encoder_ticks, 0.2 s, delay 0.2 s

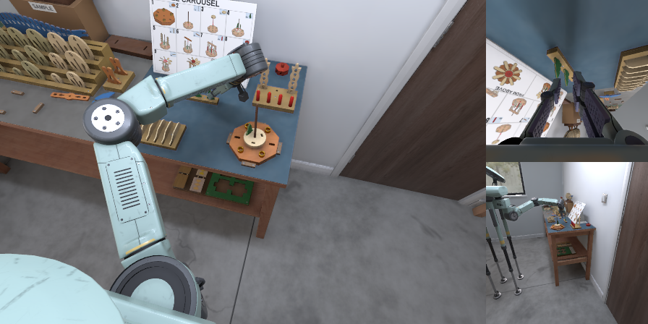R joints -43 108 93 88 110 101 73, 848 125 948, 26 60 -76, -91 41 0, 21. Torso joints 609. Base. Camera 253 -129 1541, 50 12 -86, 24 -97 0
1564,3279,3108,3047,3303,3202,2878,21,609,0,0,2048

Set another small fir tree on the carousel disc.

1666,3256,3160,2838,3300,3266,2815,21,609,0,0,2048
